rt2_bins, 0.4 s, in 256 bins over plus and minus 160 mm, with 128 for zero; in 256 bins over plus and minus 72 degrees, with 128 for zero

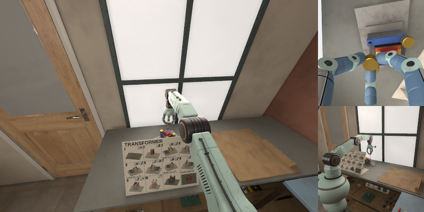R 697 37 164, -1 2 -100, -97 26 2, 19, tips 0 -18 146, 15 8 146, -15 8 146. Base. Camera 57 198 734, 84 -11 -53, -13 -99 0

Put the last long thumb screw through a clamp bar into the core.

0 128 128 120 128 128 128 247 128 128 128 128 128 128 128 128 128 128 128 128
